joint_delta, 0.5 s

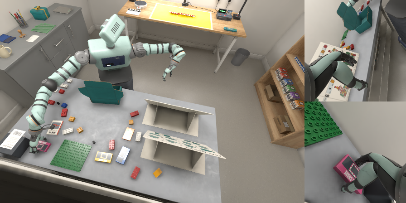R joints 66 69 -29 58 71 -81 52, 672 -567 814, -7 -11 -99, 86 -51 0, 69, tips 13 -2 105, 18 80 105, 4 80 105. L joints 7 88 38 111 147 -99 -11, 437 380 954, 12 6 -99, -40 91 0, 60, tips 13 -3 105, 17 -76 105, 4 -76 105. Torso joints 113. Base. Camera 1131 -38 1741, -52 24 -82, 31 95 7

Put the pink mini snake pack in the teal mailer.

R500500500500500500500482t500509500i500491500m500490500 L500500500500500500500499t500500500m500500500 B500500500
